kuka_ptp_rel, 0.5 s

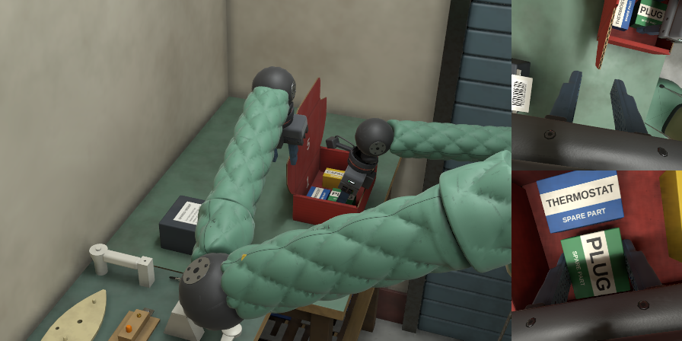R joints 10 42 -31 114 33 -80 24, 652 -286 831, 31 7 -95, 24 -97 1, 54. L joints 56 20 -67 102 62 -86 -4, 717 -120 1024, 5 -30 -95, -97 -25 3, 34. Torso joints 854. Camera -7 1067 1902, 47 -69 -55, -83 -56 0

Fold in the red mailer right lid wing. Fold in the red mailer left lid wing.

R: PTP_REL {A1 -0.07, A2 -0.07, A3 -0.02, A4 -0.12, A5 -0.11, A6 0.09, A7 0.13}
R: GRIP(69.1)
